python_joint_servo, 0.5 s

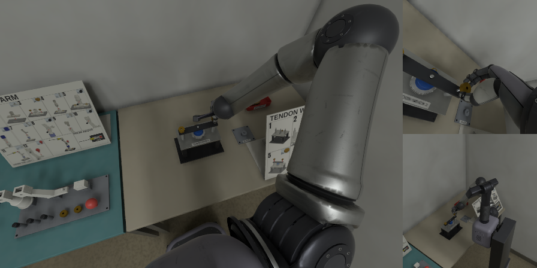R joints 136 36 7 119 44 36 -57, 486 -252 187, 0 0 -100, 92 -38 0, 18, tips 12 24 104, 20 55 105, 5 54 105, -8 36 47. Torso joints 844. Base. Head -24 57. Camera 114 -30 743, 49 -22 -84, -41 -91 0
arm.servo_j([2.381, 0.626, 0.120, 2.072, 0.776, 0.627, -0.995])
arm.gripper.move(0.018)
arm.move_thumb(0.012, 0.024, 0.104)
arm.move_index(0.020, 0.055, 0.105)
arm.move_middle(0.005, 0.054, 0.105)
arm.move_ring(-0.008, 0.036, 0.047)
torso.move(0.844)
base.move(0.000, 0.000, 0.000)
head.move(-0.419, 1.002)

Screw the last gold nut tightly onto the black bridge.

arm.servo_j([2.347, 0.634, 0.134, 2.063, 0.748, 0.640, -0.975])
arm.gripper.move(0.003)
arm.move_thumb(0.014, 0.039, 0.099)
arm.move_index(0.019, 0.046, 0.102)
arm.move_middle(0.005, 0.047, 0.102)
head.move(-0.419, 0.999)
